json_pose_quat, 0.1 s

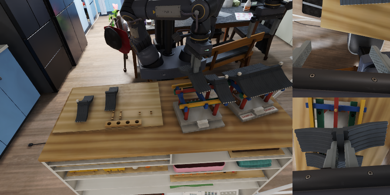R 522 -26 265, 0 0 -100, -99 -15 0, 11. L 340 372 287, 0 0 -100, 0 -100 0, 110. Base. Camera 1066 -274 650, -73 5 -68, 14 99 -8
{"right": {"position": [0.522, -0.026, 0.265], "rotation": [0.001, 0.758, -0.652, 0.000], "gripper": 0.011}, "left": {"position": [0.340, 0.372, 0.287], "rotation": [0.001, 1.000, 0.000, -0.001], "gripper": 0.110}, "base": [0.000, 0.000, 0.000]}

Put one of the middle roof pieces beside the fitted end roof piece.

{"right": {"position": [0.531, 0.006, 0.263], "rotation": [0.001, 0.707, -0.707, 0.000], "gripper": 0.000}}
